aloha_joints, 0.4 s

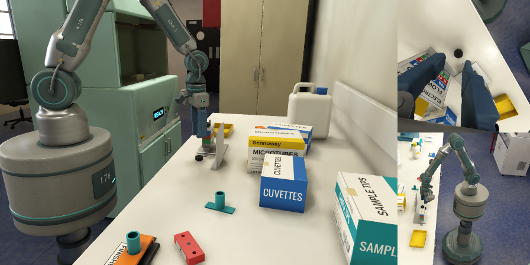R joints -21 23 122 0 34 -9, 449 161 105, 1 0 -100, -50 87 0, 39. Torso joints 254. Camera 626 -776 399, -17 94 -30, 98 18 -1
[-0.368, 0.405, 2.123, -0.002, 0.602, -0.155, 0.43, 0.254]

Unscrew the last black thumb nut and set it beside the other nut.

[-0.392, 0.379, 2.010, 0.000, 0.749, 0.853, 0.43, 0.254]
